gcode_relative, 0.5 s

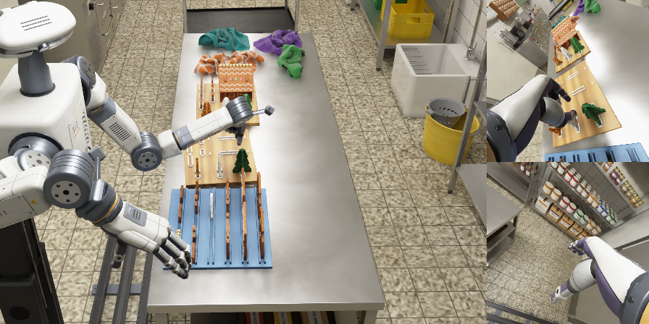R 365 -507 1430, 0 0 -100, 100 0 0, 96, tips 15 -12 123, 21 106 124, 4 106 125, -13 107 122, -28 104 102. L 522 493 1017, 1 8 -100, 19 -98 -8, 11, tips 15 -29 124, 15 -65 125, 7 -43 71, -10 -41 66, -21 -39 60. Base. Camera 511 -1254 2189, 1 81 -59, 100 -1 1

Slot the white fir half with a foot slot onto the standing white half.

T2 G91 G1 X0.4 Y0.1 Z1.8 A0.0 B0.0 C0.0 S22.9
T2 M100 (thumb) -0.1 11.4 0.1
T2 M100 (index) 0.2 -12.4 0.1
T2 M100 (middle) -0.9 -0.7 2.3
